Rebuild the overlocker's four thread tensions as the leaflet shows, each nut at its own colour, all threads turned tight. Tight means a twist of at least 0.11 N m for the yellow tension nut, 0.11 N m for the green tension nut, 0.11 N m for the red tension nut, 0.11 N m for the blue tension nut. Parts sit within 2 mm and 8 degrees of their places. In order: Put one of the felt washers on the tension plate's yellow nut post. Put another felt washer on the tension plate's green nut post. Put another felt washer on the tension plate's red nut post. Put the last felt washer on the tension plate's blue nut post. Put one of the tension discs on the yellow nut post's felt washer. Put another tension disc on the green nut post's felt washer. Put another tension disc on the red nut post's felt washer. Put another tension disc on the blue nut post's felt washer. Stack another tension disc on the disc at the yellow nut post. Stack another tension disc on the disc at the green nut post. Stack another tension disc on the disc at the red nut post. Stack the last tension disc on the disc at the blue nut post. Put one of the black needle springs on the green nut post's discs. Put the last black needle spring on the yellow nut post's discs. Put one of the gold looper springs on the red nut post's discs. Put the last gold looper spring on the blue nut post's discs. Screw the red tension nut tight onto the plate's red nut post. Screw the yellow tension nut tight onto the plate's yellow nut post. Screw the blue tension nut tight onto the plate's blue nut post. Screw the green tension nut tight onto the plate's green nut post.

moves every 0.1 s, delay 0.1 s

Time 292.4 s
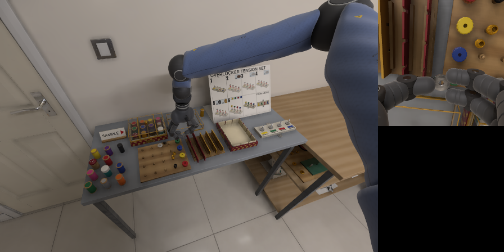C543 R496646389500600500408500461013t500481659i515516660m485517660e592519360 E504543

R553499511500492499500e542498486
R553499511500493499500e541499485
R552499511500493500500e540497483
R552499511500493500500e538496482
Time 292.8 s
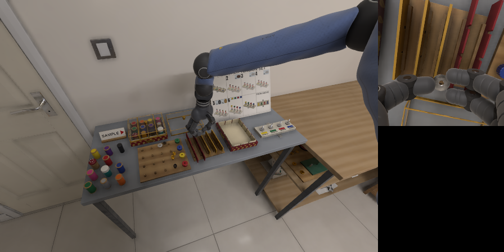C543 R519646394500600500413500451013t500481659i515516660m485517660e610517353 E504543

R553498511500493499500e536497482
R552499511500493499500e534499482
R552499511500492499500e534499481
R553499511501492499500e532500481
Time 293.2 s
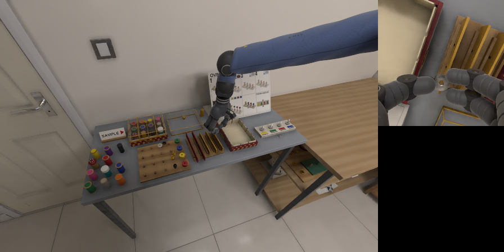C543 R541646399500600499419499442013t500481659i515516660m485517660e625515345 E504543

R552498511501493499500e530499481
R552498511500493499500e527501482
R552498511500493499500e527501481
R552499511500493499500e524500482
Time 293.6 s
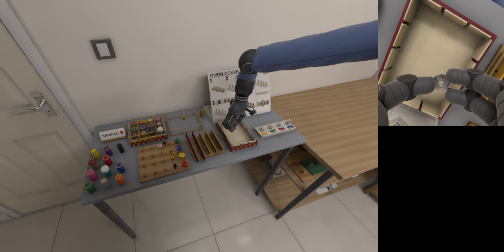C543 R563646404500600500425500433013t500481659i515516660m485517660e637515337 E504543

R553498511501492499500
R553498511501492499500e527514482
R553498511500493499500e527519483
R553500510500493499500e521512485
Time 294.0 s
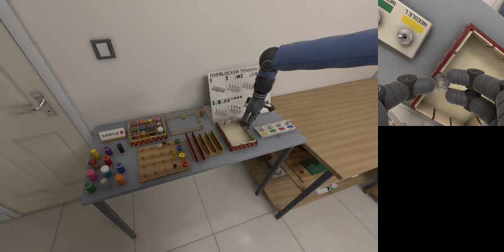C543 R586646409500600500433500425013t500481659i515516660m485517660e648519329 E504543

R552499511500493499500e515504487
R552498511501493499500e513501487
R551497511501493499500e511501489
R552498511500492499500e513508489
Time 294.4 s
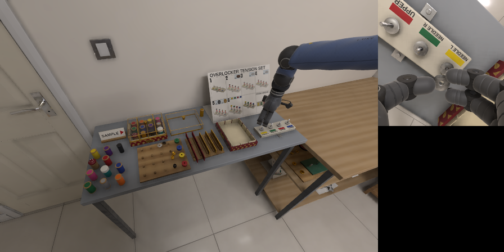C543 R608646414500600500442500419013t500481659i515516660m485517660e654519323 E504543

R550499510500492499500e513517492
R546501509500493499500
R535501508501494499500
R523502504501494499500
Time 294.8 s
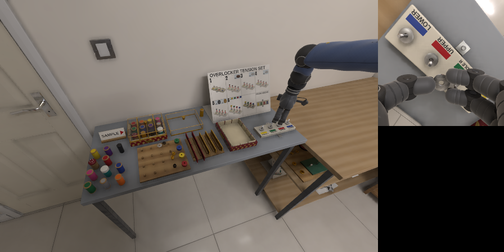C543 R627647418500600500451500413013t500481659i515516660m485517660e658523320 E504543

R512502501
Rt500503498m500497498
R500499500
R499498500500499500500
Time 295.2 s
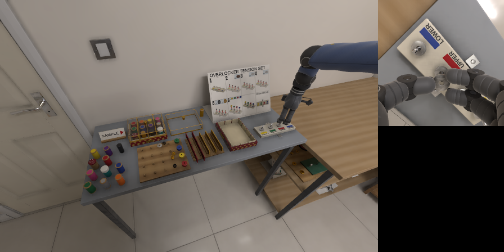C543 R631648419500600500454500411013t500481659i515516660m485517660e658524319 E504543

R499498499
hold
R498499498
R498500498
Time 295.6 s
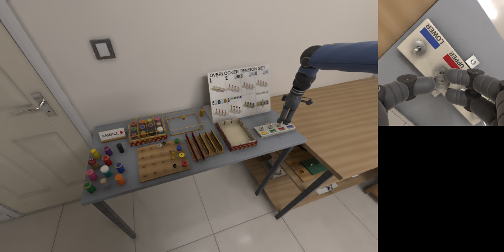C543 R631648419500600500454500411013t500481659i515516660m485517660e658524319 E504543

R499501498
R499503499
R499504499
R499504499
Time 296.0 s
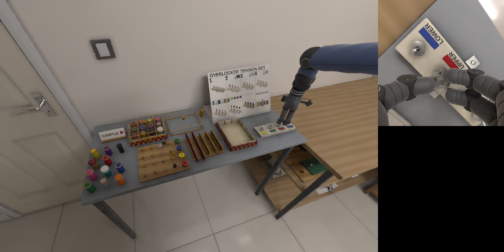C543 R631650418500600500454500411013t500481659i515516660m485517660e658525320 E504543

R499503499
R499503499
R499503499
R499504499
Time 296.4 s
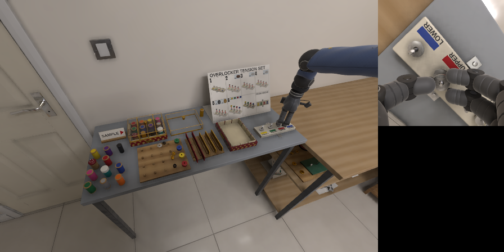C543 R631652418500600500454500411013t500481659i515516660m485517660e658526320 E504543

R499504499
R499504499
R499504499
R499504499
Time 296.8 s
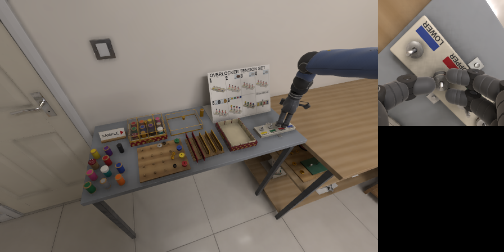C543 R631655418500600500454500411013t500481659i515516660m485517660e658527320 E504543

R499504499e501512502
R499503499e502516502
R500502499
R499501499
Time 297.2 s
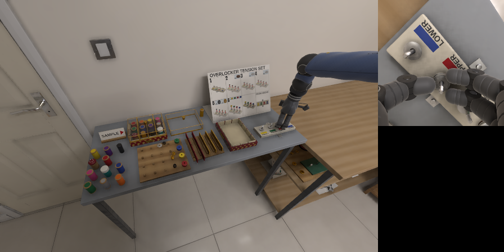C543 R631657418500600500454500411013t500481659i515516660m485517660e659531320 E504543

R499499499
hold
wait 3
R499497499
hold
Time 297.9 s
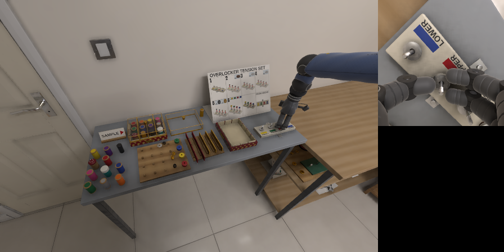C543 R631657418500600500454500411013t500481659i515516660m485517660e659531320 E504543

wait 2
Rt500501499i500499500m500498499
Rt500501500i500499500m500499500
Rt500499500i500502500m500501500
Rt500497500i500503500m500503500
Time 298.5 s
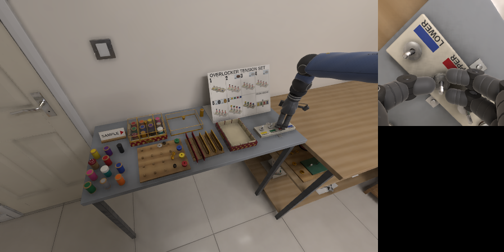C543 R631657418500600500454500411013t500481659i515516660m485517660e659531320 E504543

Rt500495500i500505500m500505500
Rt500491500i500510500m500509500
Rt500485500i500517501m500516502
Rt500485507i500523514m500522515
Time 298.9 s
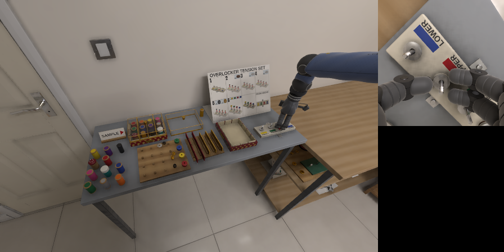C543 R631657418500600500454500411027t500474659i515523660m485524660e659531320 E504543

Rt500478517i500525518m500520516
Rt500479516i500518513m500521513
Ri500514506m500518507
Ri500518504m500516504
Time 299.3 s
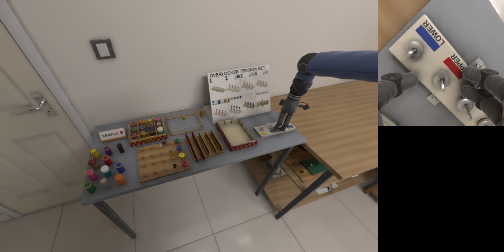C543 R631655419500600500454500411072t500451674i515545676m485547676e659530321 E504543

Rt500492501i500515503m500513503
Rt500482500i500507502m500508502
Rt500493500i500503501m500504501
Rt500502500i500502500m500503500
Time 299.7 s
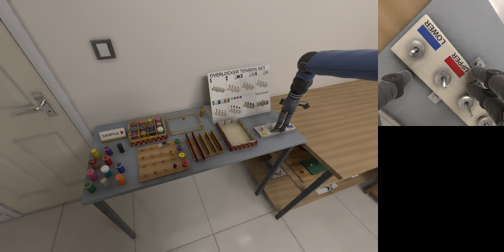C543 R631655420499600499454498411094t500437677i515554678m485553678e659530322 E504543

hold
Rm500505500
R499503497i500504500m500506500
R499496497i500505501m500507501
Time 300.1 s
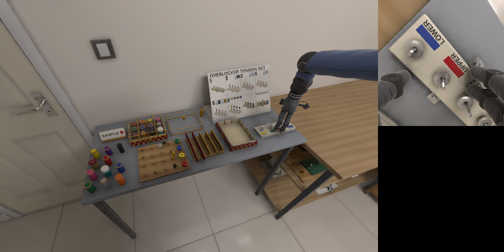C543 R631655419499600498454498411088t500443677i515553678m485552678e659530322 E504543

R499484497502501499500
R498467497i500501500m500503500
R492457496501502501500i500499500m500499500
R479459493501503501500i500498500m500498500
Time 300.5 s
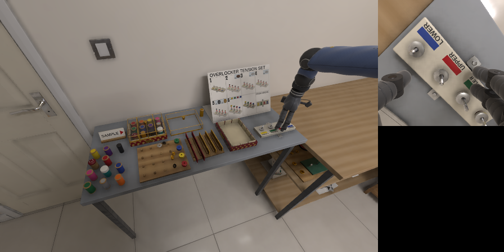C543 R630646418499600500453499412092t500443677i515557678m485558678e660526317 E504543

R465472489500504502500i500499500m500498500
R453487486499504502500e496495503
R446496484499504502500e495500506
R444498483500504502500m500499500e495503507
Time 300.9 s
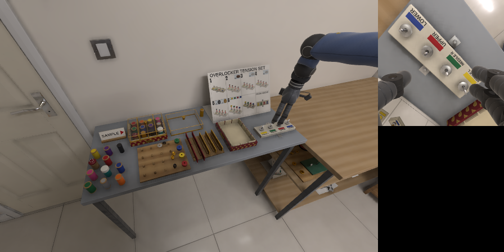C543 R615637414497600500448499414091t500443677i515556678m485556678e660523318 E504543

R445498482500504503500e495503507
R444499481499504503500e493503509
R444499482499504503500e492505511
R444499482500504503500e491506512
